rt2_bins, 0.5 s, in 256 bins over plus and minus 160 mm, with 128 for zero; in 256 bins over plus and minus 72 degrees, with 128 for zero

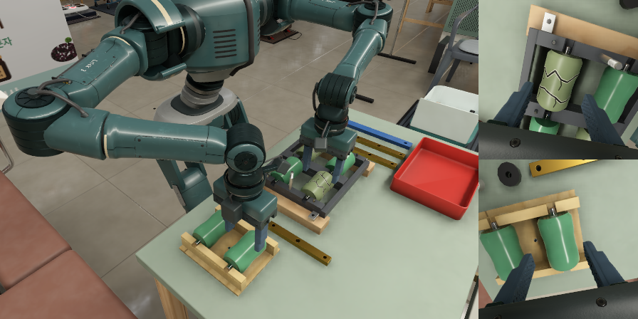R 409 -319 88, 0 0 -100, 100 1 0, 64. L 428 -63 93, 0 0 -100, -100 -6 0, 64. Base. Camera 672 -632 600, -52 59 -62, 75 66 -1

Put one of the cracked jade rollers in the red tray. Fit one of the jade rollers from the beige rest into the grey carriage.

0 128 128 128 128 128 128 106 128 125 95 129 128 126 106 128 128 128
